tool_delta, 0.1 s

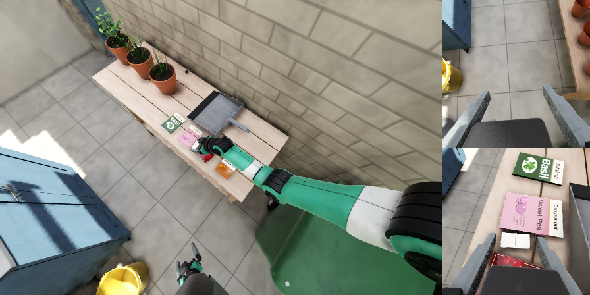R -124 739 303, -55 76 35, 54 0 84, 61. L -156 818 -186, -37 88 30, 64 0 77, 80. Base. Camera 1592, 0 93 36, 100 0 0

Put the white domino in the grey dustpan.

R498500515500499500500 L500500500
